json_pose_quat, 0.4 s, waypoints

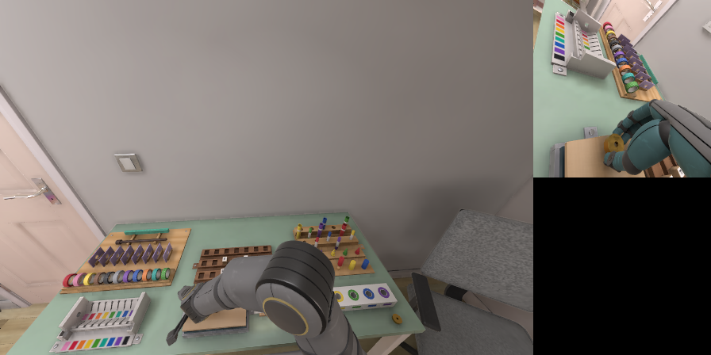R 313 372 61, 0 1 -100, 77 64 0, 20, tips 11 20 105, 18 53 105, 4 52 105. Base. Camera 28 151 723, 84 -8 -53, -9 -100 0
{"arm": {"position": [0.313, 0.372, 0.061], "rotation": [0.004, -0.423, -0.906, -0.002], "gripper": 0.020, "thumb": [0.011, 0.020, 0.105], "index": [0.018, 0.053, 0.105], "middle": [0.004, 0.052, 0.105]}, "base": [0.000, 0.000, 0.000]}

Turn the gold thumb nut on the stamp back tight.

{"arm": {"position": [0.311, 0.372, 0.060], "rotation": [0.000, -0.830, -0.557, 0.000], "gripper": 0.005, "thumb": [0.015, 0.037, 0.101], "index": [0.017, 0.044, 0.103], "middle": [0.004, 0.049, 0.104]}}
